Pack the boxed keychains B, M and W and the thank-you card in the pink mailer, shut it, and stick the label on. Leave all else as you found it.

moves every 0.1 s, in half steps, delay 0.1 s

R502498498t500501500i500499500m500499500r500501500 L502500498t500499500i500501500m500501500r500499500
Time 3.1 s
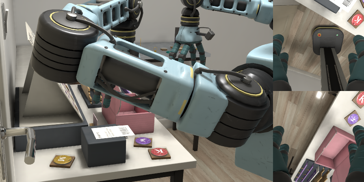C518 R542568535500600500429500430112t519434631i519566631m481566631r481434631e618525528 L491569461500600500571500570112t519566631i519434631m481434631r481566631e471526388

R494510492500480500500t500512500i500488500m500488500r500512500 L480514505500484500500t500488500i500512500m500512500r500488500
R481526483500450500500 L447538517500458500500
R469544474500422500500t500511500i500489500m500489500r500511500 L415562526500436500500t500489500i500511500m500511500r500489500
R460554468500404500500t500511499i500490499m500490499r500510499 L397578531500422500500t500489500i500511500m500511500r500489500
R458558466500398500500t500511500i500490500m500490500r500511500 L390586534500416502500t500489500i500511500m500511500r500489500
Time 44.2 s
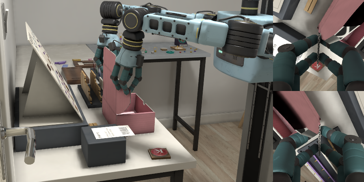C518 R475583580491598483407497536000t519494631i519508630m481508631r481494630e518539656 L493583521483598509558503581000t519507631i519494631m481493631r481507630e570535481

R536504492491580511500 L525504527503422514500
R538506490487578515500 L526506529503420518500
R539508488485578517500 L528508531503422522500
R539510488483576519500 L528510531505424526500
R537512488479574521500 L526512531507426528500
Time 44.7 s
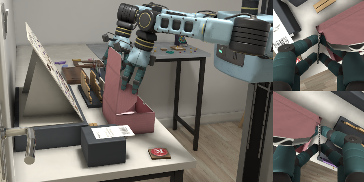C518 R481585579473595485438494578000t519494631i519508630m481508631r481494630e519539660 L497584526469595497510506599000t519507631i519494631m481493631r481507630e573533479

R535514488477568523500 L524514529508432532500e504490500
R536516490475562525500 L523516527508438534500
R536522494476548531500e503502510 L527522523504452540500
R538528500476534537500e503510514 L531528520500466546500
R538534504478518545500e503518518 L535534516495482548500
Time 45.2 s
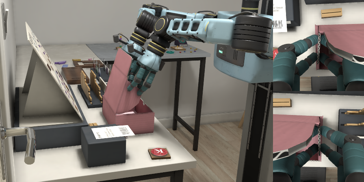C518 R487588577450586486472500596000t519494631i519508630m481508631r481494630e519539661 L501588531451586485471501596000t519508631i519494631m481493631r481507630e574532478

R536538508482506547500e503524520 L537536512491494551500
R533538510487496549500 L534538508486504547500
R529536513492490544500 L530536506484508543500t500491496i500511495m500513494r500491496
R520526509496492532500 L522526505488508531500t500497499i500504498m500504498r500497499
Lt500501500i500499500m500499500r500501500
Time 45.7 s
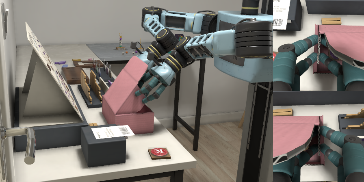C518 R493594579428566478471499596000t519494631i519508630m481508631r481494630e520544665 L507594532428565478472500596000t519508631i519494631m481492631r481507630e575536477

R508506504498498508500 Lt500503500i500497500m500497500r500503500
R504502502 Lt500505500i500495500m500495500r500505500
Lt500506500i500493500m500494500r500507500
Lt500504500r500505501
Lm500498500
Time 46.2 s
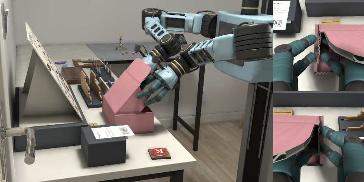C518 R493595579426563477470499595000t519494631i519508630m481508631r481494630e520545665 L507595532425563478473501596012t519515631i519487631m481486631r481514631e575537477

L504496500i500499500
L514488503
L528478507
L539468510
L543464516502496500500t500495500i500505500m500505500r500494500
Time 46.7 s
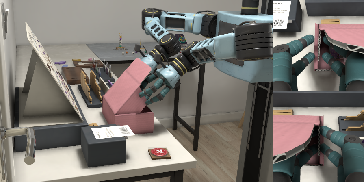C518 R493595579426563477470499595000t519494631i519508630m481508631r481494630e520545665 L510593533425563478473501596013t519515631i519485631m481486631r481515631e576536476

L544462528516480499500
L544464542532460498500t500495500i500505500m500505500r500494500
L543462552546446500500t500494500i500505500m500505500r500494500
Ri500487494m500482491r500511494 L539462556554438499500t500495500i500505500m500505500r500494500
L533458556556434499500t500498499i500501499m500501499r500498499e454500548
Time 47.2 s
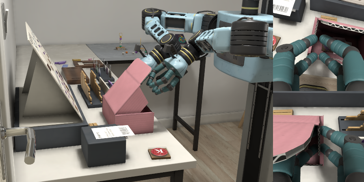C518 R493595579426563477470499595000t519494631i519508630m481508631r481494630e520545665 L518585540431568475451482585000t518507631i519492631m481492631r481507632e571535481

L527454555558432497500t500496498i500507497m500507497r500493497e460494546
L517450551558432499500t500492496i500513494m500513494r500487494e470472544
L509448550558432499500t500489495i500517492m500517492r500483491e476470539
L498448546558434499500t500495498i500507497m500508497r500492497e486458535
L490448543558434499500t500498499i500504498m500504498r500496498e490466531
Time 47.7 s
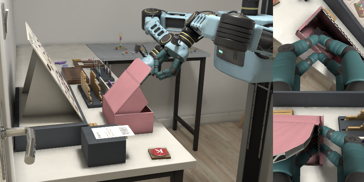C518 R493595579426563477470499595000t519494631i519508630m481508631r481494630e520545665 L521577550443578474421457543000t518506630i519494630m481494631r481505631e565531489

L480448539558434499500
L472450536558434499500i500504498m500504498
L458452534556436499500
L450456531552442499500t500498499r500496498
L459468524536458500500
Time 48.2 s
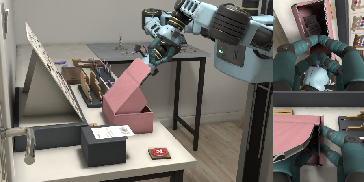C518 R493595579426563477470499595000t519494631i519508630m481508631r481494630e520545665 L515567557453587483413451488000t518506631i519494631m481493631r481506631e562529494

L477482513
Lm500504498
hold
hold
Li500503498
hold
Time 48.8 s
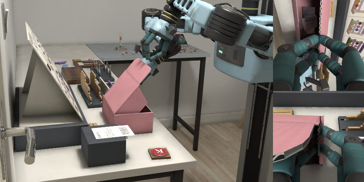C518 R493595579426563477470499595000t519494631i519508630m481508631r481494630e520545665 L512565559455588486416453475000t518506630i519493630m481493631r481506631e561529495

hold
hold
Li500504499
L502500498
Lm500503498r500497498
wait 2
Rt500514493i500483492m500479488r500516492 L498506498
Rt500521487i500472483m500469478r500527483 L494514498502502500500
Rt500525484i500467478m500464472r500532478 L490522497502504500500
Rr500532477 L492526496
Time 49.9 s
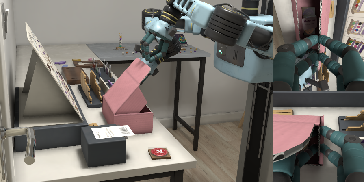C518 R493595579426563477470499595000t519495631i519508630m481507630r481494630e520545665 L511567559455588487415453475000t518506630i519493631m481493630r481506630e561530495

Ri500468477 L504532500500504500500
Rt500519489i500474484m500472481r500525484 L516534503
Rt500507497i500491496m500489495r500509496 L518530503t500495498i500510496m500510496r500491496
Rt500499500i500501500m500501500r500499500 Lt500485492i500523486m500524487r500477487
Rt500497500i500503500m500503500r500497500 Lt500477485i500534474m500534475r500467475
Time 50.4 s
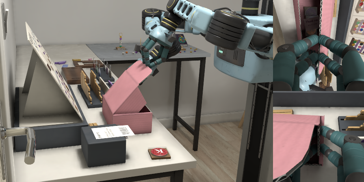C518 R493595579426563477470499595000t519494631i519509630m481508631r481493630e520545665 L513572559454588488415453477000t519505630i519494630m481494630r481505630e561532494

Rt500495500i500505500m500504500r500495500 L502506500i500534474m500534475r500466475
Rt500493500i500506500m500505500r500494500
Ri500504500m500505500
Ri500501500m500502500
R506496500t500499500 Lt500478487i500534475m500534475r500466475
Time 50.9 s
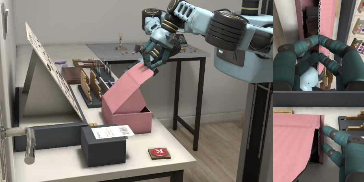C518 R493595579426563477470499595012t519486631i519515631m481514631r481487631e520545665 L513573559455588488415453477000t519504629i519495630m481495630r481504629e561532494

R522482505
R541466514
R542462536
R531468556 Li500535474
R498484574500498498500i500500501
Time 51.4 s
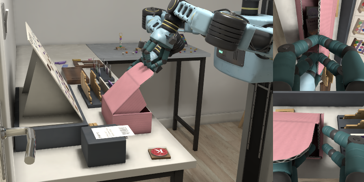C518 R499590583426563477470499595012t519486631i519514630m481514631r481486631e521543669 L513573559455588488415453477000t519504629i519495630m481494630r481504630e561532494

R464496578498496494500 Lt500478486
R419500556493488486500e561498597
R385498526487478477500t500497500i500503500m500503500r500497500e550494570
R367490491478466465500e528492537
R366482461468454458500t500494500i500506500m500506500r500494501e502490500
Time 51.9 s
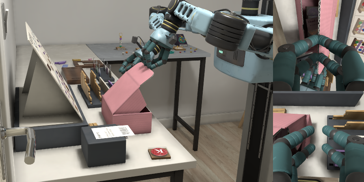C518 R487590592433568470463505593014t519485631i519515631m481515631r481485631e531543685 L513573559455588488415453477000t519504629i519495630m481494630r481504630e561532494

R384484428461448450500t500486500i500515500m500515500r500485500
R405488397455444448500t500495500i500506500m500506500r500494500
R431498373453444446500t500487500i500514500m500514500r500486500
R455512358453442444500t500496500i500505500m500505500r500495500
R478526351453442444500t500484500i500516500m500516500r500484500
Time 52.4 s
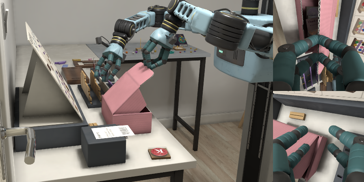C518 R468590576476574438443541571040t519471631i519528631m481528631r481472631e522545672 L513573559455588488415453477000t519504629i519495630m481494630r481504630e561532494

R500538348453444446500t500482500i500519500m500519500r500481500
R528548350462454456500
R549552363470470469500i500510499
R559544399483486479500
R557528439489498485500
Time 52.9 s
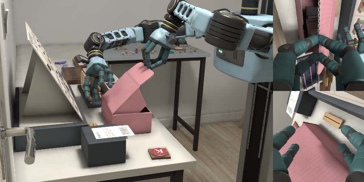C518 R471598549519558421443572539078t519452631i519547631m481547631r481453631e517560643 L513573559455588488415453477000t519504629i519495630m481494630r481504630e561532494

R541514472495502488500
hold
hold
hold
hold
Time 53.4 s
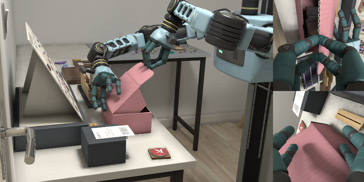C518 R476600544522555419448576538080t519452631i519548631m481549631r481452631e517562643 L513573559455588488415453477000t519504629i519495630m481494630r481504630e561532494

R504500500500502500500m500499500 L506518500497502514500
R502500502 L512536499491502526500
L518556501490502539500
R502500502500502502500 L518572501488502545500t500481489i500531479m500531479r500470479
R502502500m500497500 L510580501489500549500t500484492i500526484m500526484r500475484
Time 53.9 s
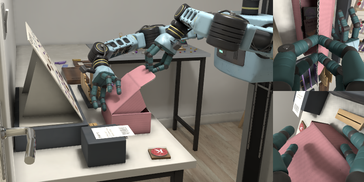C518 R476600544521555419447576538080t519452631i519548631m481551631r481452631e517562643 L515578559441579484424438480000t519504629i519494630m481494630r481504630e561534493

R504502500502500502500 L502584500489500549500t500488495i500520489m500521489r500481489
Rm500495501 L494578498488500545500t500494498i500514493m500513494r500488494
R506500500502498502500 L490572499490502539500t500497499i500508496m500508497r500494497
R508500500500498504500 L486566497493502528500t500497499i500508497m500508497r500494498e485528521
R510500499500496506500m500497500 L482560495497502518500i500509496r500493497e491524515
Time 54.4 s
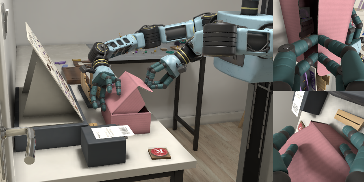C518 R476600544520556419445575538080t519452631i519548631m481548631r481452631e517562644 L513593559421558480444418486000t519504630i519493631m481494631r481505630e558540497

R512502499503492512500m500497500 L478552493498500508500t500495498i500511495m500510495r500491496
R514502499505486520500 L474544493500500500500t500494497i500512494m500512494r500489495
R518504499507482528500 L480534495500500496500t500493497i500514494m500513494r500487494
R520504499512478531500 L490526497502500494500t500492496i500515493m500514493r500486493
R520506499514478531500 L500520498502500494500t500498499i500506497m500506497r500495498
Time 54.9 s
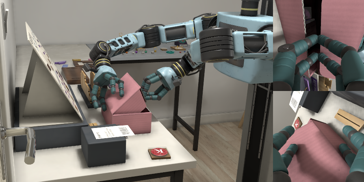C518 R478601544519561423433565534080t519452631i519548631m481547631r481451631e517561645 L509601558420556480446417486000t519504630i519493631m481493631r481504631e557543498

R520508499516478529500m500501500 L504516500502500494500t500495498i500512495m500511495r500490496
R518510497520478529500r500503500e495470480 L508514502t500491496i500519490m500518491r500483491
R518512497524478529500m500502500r500504500 L508512502t500490495i500521489m500520490r500482490
R518510495530476531500r500505501 Lt500490495i500521488m500521489r500481489
R518512493536474532500 Lt500489494i500522487m500522488r500480488
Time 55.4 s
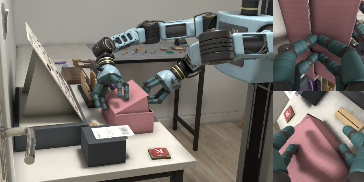C518 R482603543517574435416545531080t519452631i519548631m481548631r481450631e516555642 L510604558421559480443419486000t519503630i519493631m481494631r481504631e557545498

R516512491546474532500r500505501 L502500500t500488494i500523487m500523487r500479488
R512514491552474531500 Lt500488493i500524486m500524486r500478486
R510518491553478527500 Lt500487493i500525485m500525485r500477486
R508520494549482523500 Lt500487493i500526484m500526484r500476485
R504512494535488518500 Lt500487493i500528483m500527483r500475484
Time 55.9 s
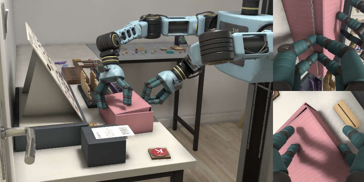C518 R483604542512591461407524528080t519452631i519548631m481548631r481453631e517547628 L511605558422559480443419486000t518501628i519492632m481494631r481504630e557545498

Lt500487492i500530481m500528482r500474483
R502508500510498507500r500502501 Lt500490495i500524487m500523487r500479488
Lt500494497i500518491m500517491r500485492
Lt500498499i500512495m500510495r500491496
Lt500498499i500510495m500509496r500493496
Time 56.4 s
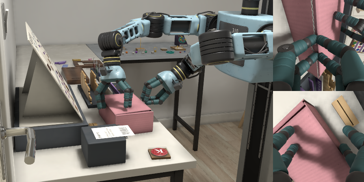C518 R483605542509595469406518528080t519452631i519548631m481548631r481453631e519546623 L511604558422559480443419485000t518503630i519492632m481493631r481505631e557545498

R502502502r500501501 L500494498
R498476500 L516480493t500499500i500507497m500506498r500495498
R494448502502502502500t500505500i500493500m500494500r500507500 L531466482m500505497r500496498
R493438514506526498500t500511500i500487500m500488500r500511500 L523460449t500499500
R496444532509552489500t500511500m500488500r500511500 L505466410500498502500t500499500i500506498r500496498
R498464548515578483500t500511500i500488500m500488500r500511500 L484474379t500501500i500503499m500502499r500499499
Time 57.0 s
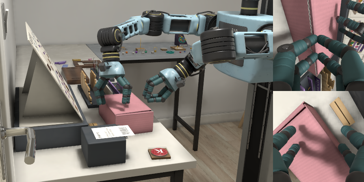C518 R482598543507595471409518538061t519461631i519539631m481539631r481461631e518541625 L514599552421558480443419485000t518505630i519492632m481493631r481505631e561542491

R499478556517592479500t500512500i500488500m500488500r500512500 L471482365t500506500i500498499m500497500r500504500e597474393
R497486562519600479500t500512500i500488500m500488500r500512500 L467488360498498500500t500512500i500492499m500491500r500511500e605478398
R497488564517604479500t500512500i500488500m500488500r500512500 L467494358498498500500t500507500i500495499m500494500r500508500e608488412
R499488566517606481500t500503499i500496499m500496499r500505499 L467500358498498502500t500510500i500489500m500489500r500512500e608498422
R499488566515606481500t500512496i500483495m500483495r500518494 L465506358e605506434
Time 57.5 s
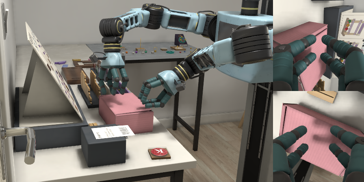C518 R481595553504597478447521582031t519477631i519524631m481525631r481476632e517536633 L508597528421558479444419485011t519514631i519487631m481486631r481514631e581538472

R499490566515608483500t500504499i500496499m500495499r500506499 L463514358m500494500e597514447
R499490566515608485500t500512496i500483494m500482494r500518494e506466534 L465518362500498502500i500498500m500498500r500502500e582516460
R499490566515608487500t500498502i500503502m500502502r500496502 L468518378
R499490566515608489500t500505499i500490498m500490498r500509498 L475514399
R498490568514608491500t500495502i500507503m500508503r500491503 L485510435
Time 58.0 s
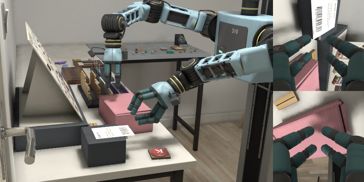C518 R480593566501599486517514598012t519484629i519513628m481513628r481488629e518529641 L501600502421557479445418485024t519520631i519480631m481480631r481520631e597540464

R498490568514608493500i500506502
R498490568512608495500t500496502
R500490568510608497500r500496501
R498488578510598497500 L502498500
R498486584508584500500e514474543
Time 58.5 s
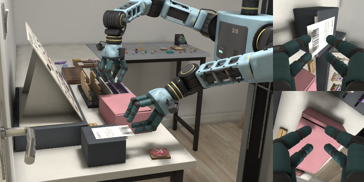C518 R479591579497600494578506563021t519481631i519519630m481519631r481481631e520524648 L499601495421557479445418485024t519520631i519480631m481480631r481520631e599541463

R500490568506558500500
hold
R501496518
hold
hold
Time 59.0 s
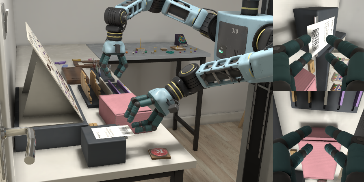C518 R479590589496600498593504536021t519481631i519519631m481519631r481481631e522521653 L500601495421557479445418485024t519520631i519480631m481480631r481520631e599541463

hold
hold
hold
L500498502
L500498504
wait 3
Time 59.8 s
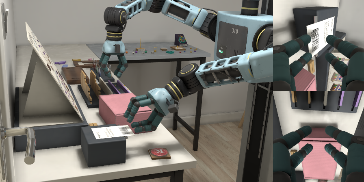C518 R479590589496600499593504536021t519481631i519519631m481519631r481481631e522521653 L499601496421557479445418484024t519520631i519480631m481480631r481520631e599541463

hold
L502516502498498500500
L502532502498496500500
L494534500
L488524499500496500500
L488512499
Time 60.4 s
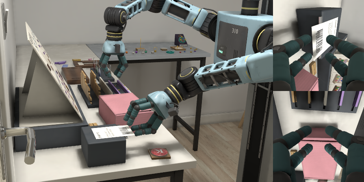C518 R479590589496600499593504536021t519481631i519519631m481519631r481481631e522521653 L499605495421557477445418484024t519520631i519480631m481480631r481520631e596543464

hold
hold
Lt500496500i500505500m500505500r500496500
hold
Lm500505500r500495500
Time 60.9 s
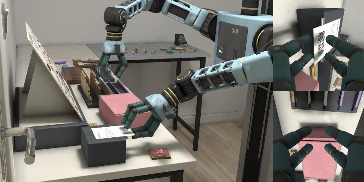C518 R479590589496600499593504536021t519481631i519519631m481519631r481481631e522521653 L497606495421557476445418483018t519517631i519483631m481483631r481518631e595543464

Lt500496500i500505500m500505500r500496500
Li500505500m500505500r500496500
Lt500496500i500505500m500505500r500496500
Lt500496500i500505500m500505500r500496500
Li500505500m500505500r500496500
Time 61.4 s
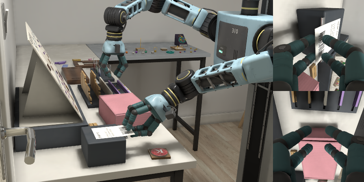C518 R479590589496600499593504536021t519481631i519519631m481519631r481481631e522521653 L497606495421557476445418483007t519512631i519489631m481490631r481512631e595543464

Lt500496500i500505500m500505500r500496500
Lt500496500i500505500m500505500r500496500
Lr500495500
Lt500499500i500502499m500503499r500498499
Lt500497498i500507496m500507496r500493496
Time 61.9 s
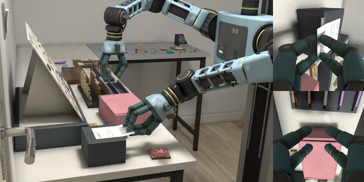C518 R479590589496600499593504536021t519481631i519519631m481519631r481481631e522521653 L498606495421557476445418484000t518509631i519493632m481493632r481509632e595543464

Lt500494497i500512494m500512494r500489494
Lt500493496i500512494m500512493r500487494
hold
Li500510495m500511495
Lm500510495
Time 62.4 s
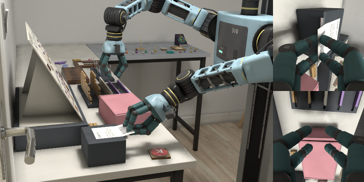C518 R479590589496600499593504536021t519481631i519519631m481519631r481481631e522521653 L497606495421557476445418484000t519508630i519495630m481495630r481508630e595543464

hold
hold
L502480502
L502458500
L500430500
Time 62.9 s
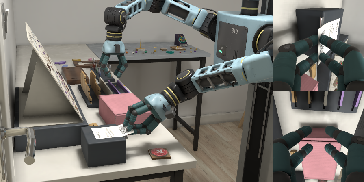C518 R479590589496600499593504536021t519481631i519519631m481519631r481481631e522521653 L497605495422557476445418484000t518508630i519496630m481496630r481508630e596543464

L498408502
L500392504500502498500
L503388510500508496500e524458499
L499406528501524484500
L496432546503544474500
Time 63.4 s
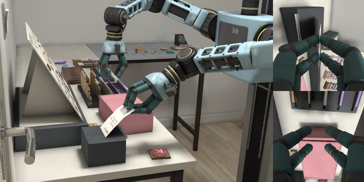C518 R479590589496600499593504536021t519481631i519519631m481519631r481481631e522521653 L497586496422559479442420486000t519508630i519496630m481496630r481508630e600536464

L493456560502560468500
L492468569502570468500
L492476571501576474500
L492482573499580482500
L494488572502582492500
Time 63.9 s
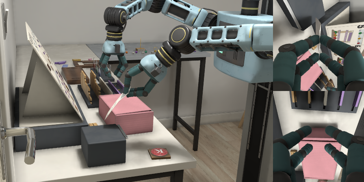C518 R479590589496600499593504536021t519481631i519519631m481519631r481481631e522521653 L495580509434574511427433515000t518508630i519496630m481496630r481508630e599531465

L494496572504582500500
L496502570508580508500
L498510568513578515500
L501516566521576523500
L501524564530572529500
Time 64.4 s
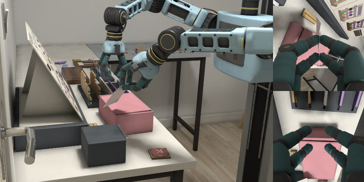C518 R479590589496600499593504536021t519481631i519519631m481519631r481481631e522521653 L495581525448568551450427547000t518508630i519496630m481496630r481508630e594536466

L503530562538566532500
L503538562544560534500
L503544562552552533500
L505550562560542533500
L505554562558530529500
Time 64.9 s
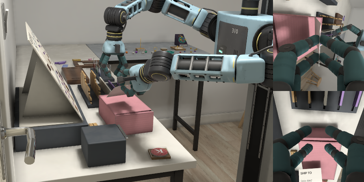C518 R479590589496600499593504536021t519481631i519519631m481519631r481481631e522521653 L495587536461542582481409537000t518508630i519496630m481496630r481508630e589555467

L507554558549522523500
L506540544535512514500
hold
hold
hold
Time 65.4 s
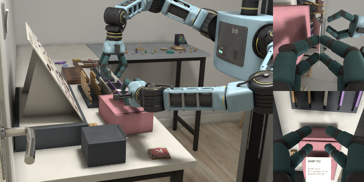C518 R479590589496600499593504536021t519481631i519519631m481519631r481481631e522521653 L495593544467518593494402517000t518508630i519496630m481496630r481508630e586568472

L502502502
hold
R504502496 L502502502496500500500
R514510469 L502510502484500497500e492476496
R527518439500502500500 L504518500470502492500
